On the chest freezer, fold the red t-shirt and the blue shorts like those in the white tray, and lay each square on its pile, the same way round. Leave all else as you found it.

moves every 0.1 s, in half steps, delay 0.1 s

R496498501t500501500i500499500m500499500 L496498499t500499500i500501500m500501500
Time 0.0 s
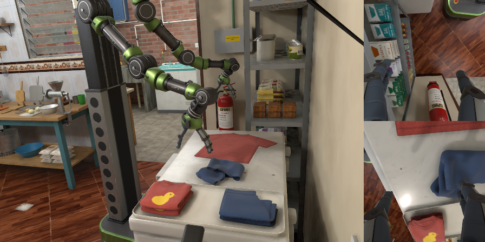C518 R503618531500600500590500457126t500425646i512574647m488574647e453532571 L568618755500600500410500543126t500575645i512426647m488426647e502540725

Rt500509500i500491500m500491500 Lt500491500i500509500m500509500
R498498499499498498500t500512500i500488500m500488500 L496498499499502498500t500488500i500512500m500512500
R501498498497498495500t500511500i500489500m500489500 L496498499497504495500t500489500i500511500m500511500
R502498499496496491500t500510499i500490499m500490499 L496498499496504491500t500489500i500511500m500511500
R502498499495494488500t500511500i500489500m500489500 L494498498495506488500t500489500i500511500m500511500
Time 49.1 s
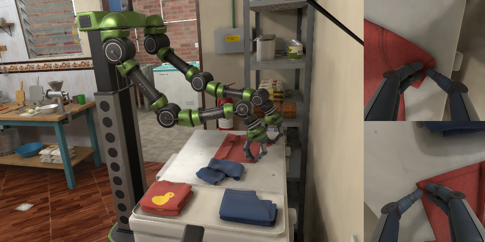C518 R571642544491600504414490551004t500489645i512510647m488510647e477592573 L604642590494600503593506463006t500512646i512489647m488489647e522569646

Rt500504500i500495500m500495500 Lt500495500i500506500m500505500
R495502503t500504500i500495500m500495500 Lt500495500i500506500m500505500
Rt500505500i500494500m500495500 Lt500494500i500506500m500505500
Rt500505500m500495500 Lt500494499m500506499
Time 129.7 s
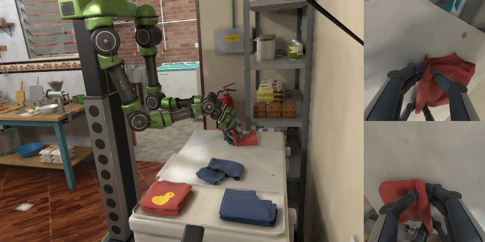C518 R557641595530595510406527520005t500484646i512507647m488505648e440593571 L562642623526595485596473492003t500513647i512493647m488493647e453596670

Rm500488495
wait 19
R501498498 L500496500
R501494498 L502492501
R502488499499502502500 L502488501501500502500
R504484499 L504484499t500488496i500508497m500509497
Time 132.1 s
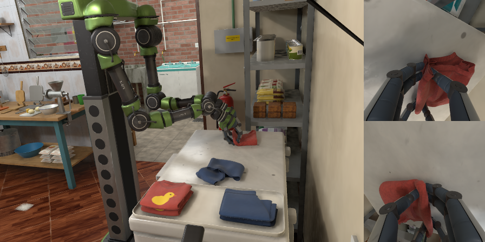C518 R558641595530595510406527520005t500484646i512507647m488505648e441593571 L562641624526596485596473491003t500513646i512493647m488494648e453596670

R507478498501500502500 L506478500t500491497i500506498m500507498
R507474498501500504500 L507472498501500502500m500507497
R507468498501498504500 L507468498501500504500
R507464498501500504500 L509462498501500504500
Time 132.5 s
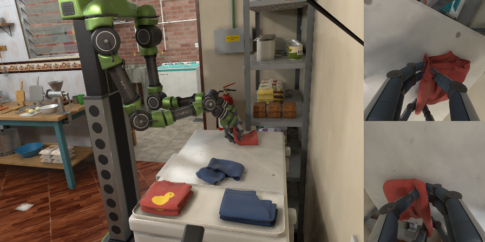C518 R559638594528595511405525520004t500484646i512507647m488505648e442593571 L563638623524596486596475491003t500513647i512492648m488494648e454596669

R509458498501498504500 L509458498500500506500
R509454498500500506500 L509454498
R509450498500498506500 L509450498500500506500
R507448498502500507500 L508448500502500507500
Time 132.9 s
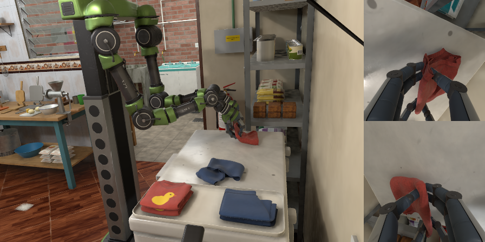C518 R560631594525596511405522520004t500484646i512507647m488505648e445592572 L565632623521597486597478491003t500513647i512492648m488494648e458596668

R507446498502498509500 L506444500502500509500
R505442497501498511500 L504442499503502511500
R505440497501498511500 L504440499501502511500
R504440499501498511500 L504440499501502511500
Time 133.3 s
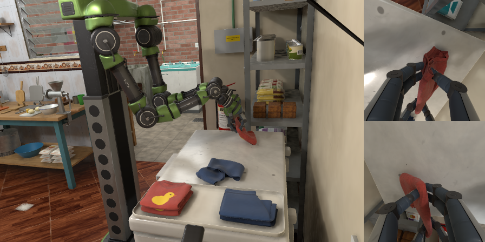C518 R562623594520597512403517519004t500484646i512507647m488505648e450590572 L566623623516598487598483491003t500513647i512492648m488494648e463595666

R504442499501498511500 L504444499503502511500
R502450499503498513500 L502448499503502511500
R501456498503500511500 L501458498503502513500
R493468496502502509500 L495466496
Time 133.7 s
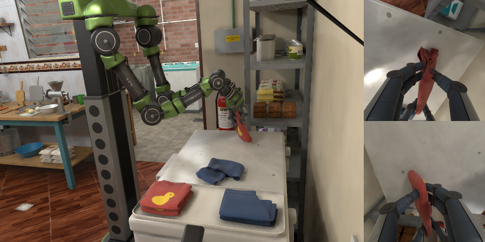C518 R562614594514598513402511518004t500485646i512507647m488505648e456588573 L567614623510599488599489489003t500513647i512492648m488493648e470594663

R486474492500504506500 L488474492500502506500
R473480486501504504500 L475480487501504504500
R460482480501506504500 L464482480501506504500
R451486476501506504500 L455484475501506504500
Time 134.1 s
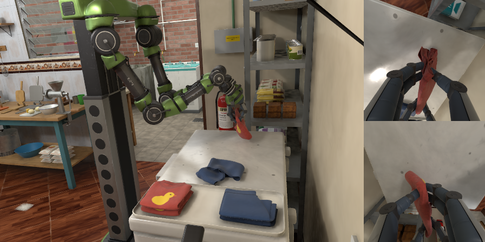C518 R560610593510598514402507520004t500485646i512507647m488505648e458587573 L565610622506599488599493488003t500513647i512492648m488493648e473593661

R444488472501506504500 L450486471501506504500
R440490469501506504500 L447490468501504504500
R440492469501506504500 L447492468501504504500
R442494471501506504500 L448494469501504504500
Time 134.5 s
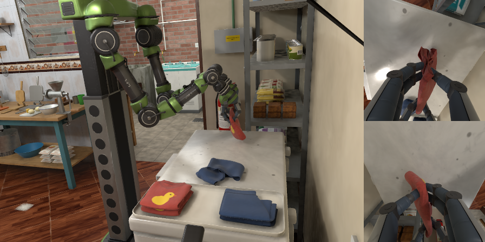C518 R551608588509599514403505524004t500485646i512507647m488505648e453589571 L557608617503599489599495485003t500513647i512492648m488493648e471594661

R445494472501506504500 L450496471
R447496475 L451496474499504502500
R449498475499506502500 L453498476499504502500
R450500478499506502500 L455498477499506502500
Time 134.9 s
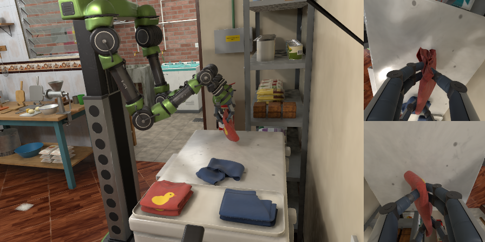C518 R543607584507599515404503527004t500485646i512507647m488505648e446592569 L549608612501599489598497483003t500513647i512492648m488493648e467594661

R450500478499506502500 L455500477
R453498476501506502500 L455500477501504502500
R451498476501506502500 L455498477501504502500
R451498476501506502500 L455498477
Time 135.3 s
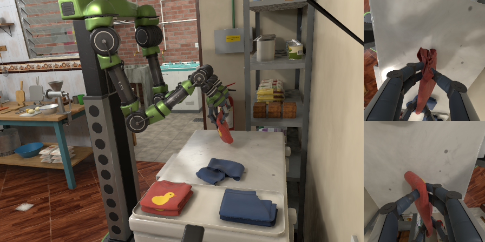C518 R535607580507599515405502530004t500485646i512507647m488505648e440593568 L542608609500599489598498480003t500513647i512492648m488493648e464595662

R450500478499506504500 L455498477499504502500
R450500478 L455498477499504502500
R450498478499506502500 L455498477499504502500
R450500478 L455500477500504500500
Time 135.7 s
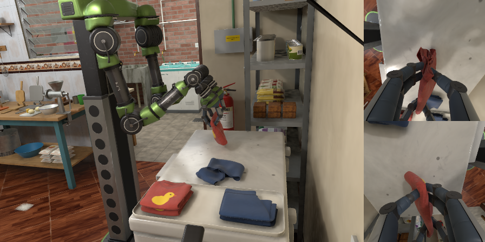C518 R527608577506599514405501533004t500485646i512507647m488505648e433595567 L535608605499599489598499478003t500513647i512492648m488493648e462595663

R450498478501506502500 L455500477500504500500
R452500478499506502500 L456500477499504502500
R455498481499506502500 L458498480499504502500
R459500482 L464498482499504502500
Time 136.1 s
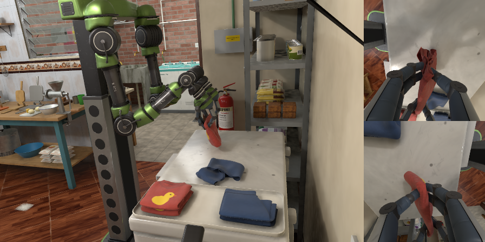C518 R520608573505599515407500536004t500485646i512507647m488505648e427596566 L528608601498599490597499476003t500513647i512492648m488493648e459596664

R463498483499504502500 L465498484
R466498486 L471498486
R472498488499504502500 L474500489502502501500
R475500491 L477500492
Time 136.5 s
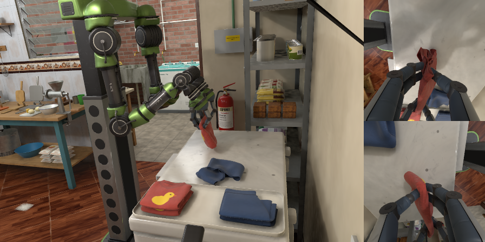C518 R514607570505599514407499538004t500485646i512507647m488505648e421596565 L523608598497599490597500474003t500513647i512492648m488493648e458596664

R481500493 L481500493500502500500
R487500496500502500500 L487498496
R490500497 L490498497
R494498498
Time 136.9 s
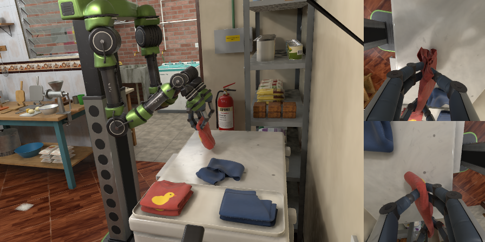C518 R511608569505599514408499539004t500485646i512507647m488505648e418596565 L520608597497599490596500474003t500513647i512492648m488493648e457596665

hold
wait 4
R498496501 L498496501
R498486501e500486500 L498486501e502486499
R498468501e500470500 L498468501e502468499
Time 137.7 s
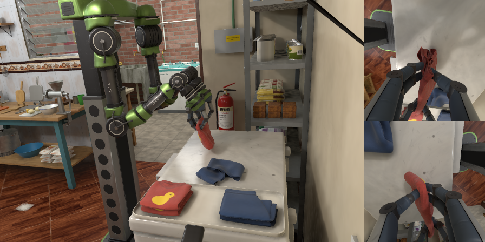C518 R511607569505599514408499539004t500485646i512507647m488505648e418596565 L520608597497599490596500474003t500513647i512492648m488493648e457596665

R498450499e502454501 L500450500e503452497
R498440499e504446501 L498440501e503446497
R498440499e502444501 L498440501e503444497
R498452501e498448499 L498452501e500448500
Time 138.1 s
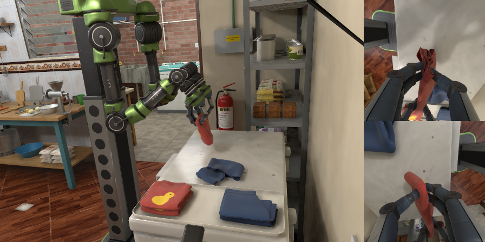C518 R511601569505599514408499539004t500485646i512507647m488505648e418590565 L520601597497599490596500474003t500513647i512492648m488493648e457590664

R498470501e496464499 Le499464502
R498488501 L499488502
hold
hold
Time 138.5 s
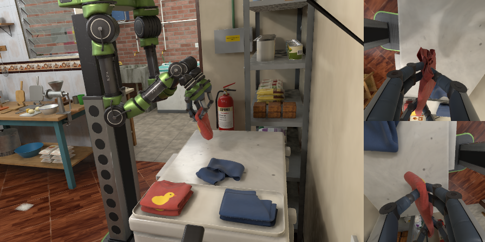C518 R511595569505599514408499539004t500485646i512507647m488505648e417583565 L520595597497599490596500474003t500513647i512492648m488493648e457583665

hold
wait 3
B500497500
B499491500
B498482500
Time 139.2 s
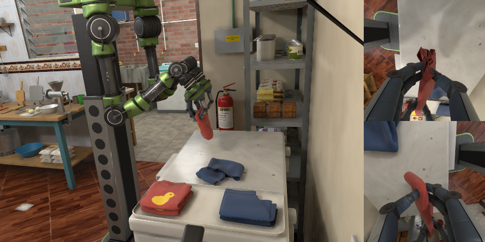C518 R511595569505599514408499539004t500485646i512507647m488505648e417584565 L520595597497599490596500474003t500513647i512492648m488493648e457583665

B496473500
B495464500
B494457500
B493450500
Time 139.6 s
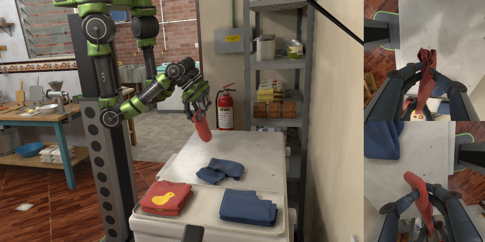C518 R507595560505599514408499539004t500485646i512507647m488505648e413583556 L516595588497599489596500474003t500513647i512492648m488493648e453583655

B493444500
B492439500
B492435500
B491432501
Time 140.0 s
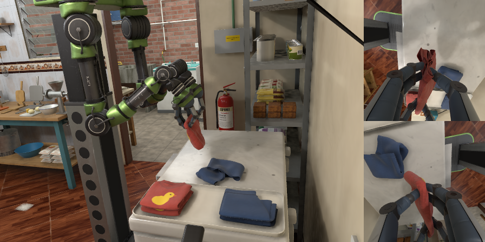C518 R497595540505599514408499539004t500485646i512507647m488505648e403583535 L506595568497599490596500474003t500513647i512492648m488493648e443583635

B491430501
B490429500
B490429500
B491430500
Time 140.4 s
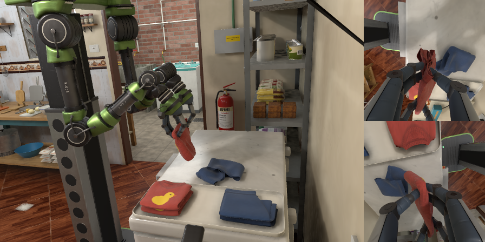C518 R484595514505599514408499539004t500485646i512507647m488505648e391583510 L493595542497599490596500474003t500513647i512492648m488493648e430583609

B492433500
B492437500
B492442500
B493448500
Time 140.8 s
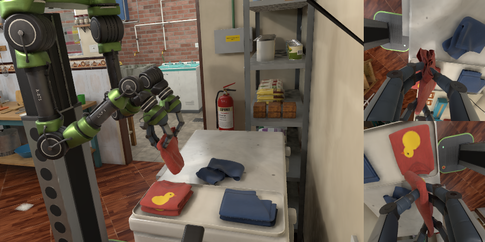C518 R472595488505599515408499539004t500485646i512507647m488505648e379583484 L481595516497599490596500474003t500513647i512492648m488493648e418583584

R498498506500500500500 B494455500
B495462500
B496469500
R501498504 B497478500
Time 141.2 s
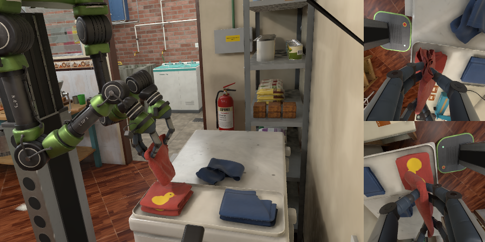C518 R463595471505599515408499539004t500485646i512507647m488505648e370583467 L473595498497599490596500474003t500513647i512492648m488493648e410583567

B498487500
hold
hold
hold
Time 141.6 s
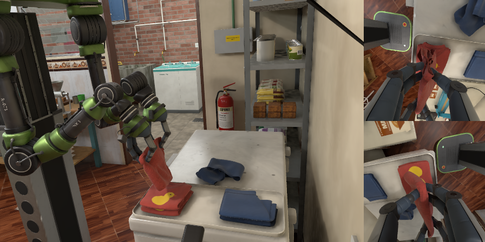C518 R461595465505599515408499539004t500485646i512507647m488505648e368584461 L470595492497599490596500474003t500513647i512492648m488493648e407583561

hold
hold
hold
hold
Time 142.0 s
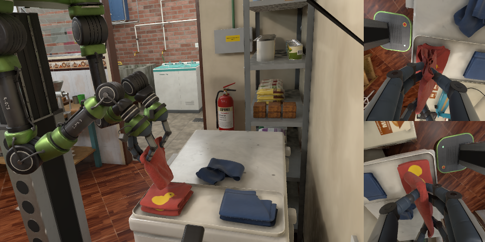C518 R461595466505599515408499539004t500485646i512507647m488505648e368584461 L470595494497599490596500474003t500513647i512492648m488493648e407583561

hold
hold
hold
hold
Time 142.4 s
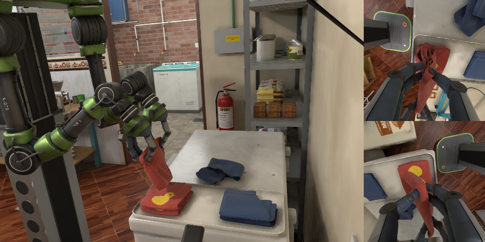C518 R461595465505599515408499539004t500485646i512507647m488505648e368584461 L470595493497599490596500474003t500513647i512492648m488493648e407583561

L496500501
R496500499501500502500 L494500500501500502500
R492502500502498507500 L492502500502500507500
R490504499503498511500 L490502499503502511500
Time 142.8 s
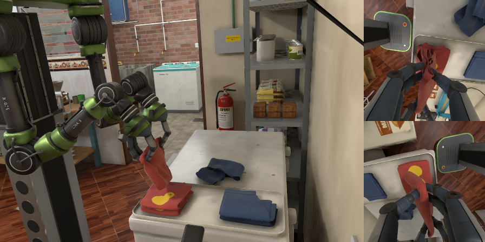C518 R461595465504599515408498539004t500485646i512507647m488505648e368584461 L470595493497599490596500474003t500513647i512492648m488493648e407583561

R486506498504498516500 L488504499504502516500
R484506498505498518500 L484506498505502518500
R482508497507498521500 L484508498507502521500
R484508498507496521500 L482508499509502521500
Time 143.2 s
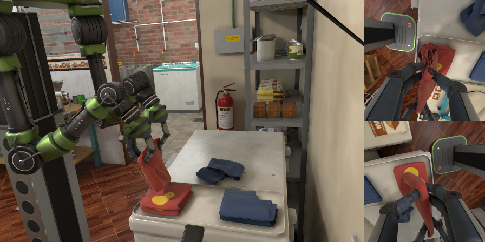C518 R459596465497598517408491538004t500485646i512507647m488505648e370583461 L468596493489599492596508473003t500513647i512492648m488493648e409583559

R484508498507496521500 L484508500508504523500
R486508498508496523500 L486508498508504523500
R488508499508496523500 L488508499506502522500
R492508500506496522500 L492508500506502522500
